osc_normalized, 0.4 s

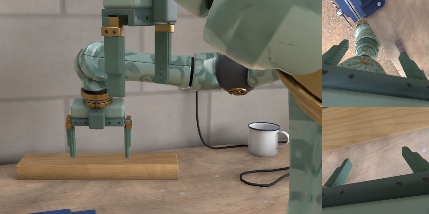R 610 -287 84, 10 -18 -98, -87 -48 0, 110. L 348 -19 300, 0 0 -100, 0 -100 0, 110. Camera 60 479 389, 45 -87 -21, -89 -46 1

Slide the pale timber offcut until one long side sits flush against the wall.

[-0.004, -0.032, -0.187, -0.005, -0.005, 0.000, -1.00, 0.000, 0.000, 0.000, 0.000, 0.000, 0.000, -1.00]
